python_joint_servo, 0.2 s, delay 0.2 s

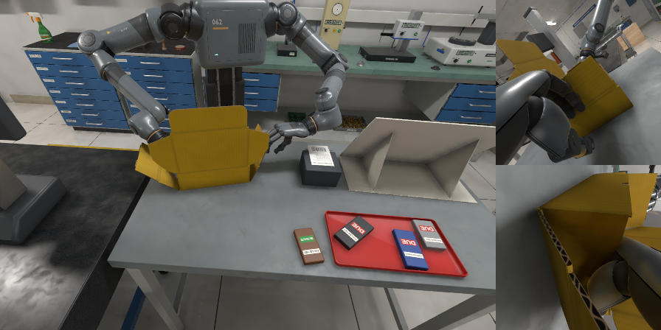R joints -11 78 -29 122 70 -6 -77, 492 -288 28, 77 -6 -63, 7 100 0, 0, tips 17 39 123, 24 53 124, 6 52 123, -13 50 121. L joints 31 50 -41 101 119 -56 -71, 489 38 85, -4 -51 -86, 6 86 -51, 38, tips 17 -20 123, 26 -73 124, 6 -74 124, -15 -74 121. Torso joints 717. Base. Camera 1089 -255 584, -71 24 -66, 30 95 3
right.servo_j([-0.186, 1.361, -0.505, 2.134, 1.218, -0.102, -1.352])
right.gripper.move(0.000)
right.move_thumb(0.017, 0.039, 0.123)
right.move_index(0.024, 0.053, 0.124)
right.move_middle(0.006, 0.052, 0.123)
right.move_ring(-0.013, 0.050, 0.121)
left.servo_j([0.550, 0.869, -0.711, 1.756, 2.082, -0.970, -1.242])
left.gripper.move(0.038)
left.move_thumb(0.017, -0.020, 0.123)
left.move_index(0.026, -0.073, 0.124)
left.move_middle(0.006, -0.074, 0.124)
left.move_ring(-0.015, -0.074, 0.121)
torso.move(0.717)
base.move(0.000, 0.000, 0.000)

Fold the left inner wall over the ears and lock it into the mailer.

right.servo_j([-0.156, 1.368, -0.545, 2.115, 1.249, -0.085, -1.371])
right.move_thumb(0.024, 0.070, 0.107)
right.move_index(0.022, 0.032, 0.113)
right.move_middle(0.006, 0.046, 0.121)
right.move_ring(-0.013, 0.044, 0.118)
left.servo_j([0.601, 0.832, -0.834, 1.895, 1.854, -0.690, -1.097])
left.move_thumb(0.016, -0.020, 0.123)
left.move_index(0.026, -0.074, 0.124)
torso.move(0.716)
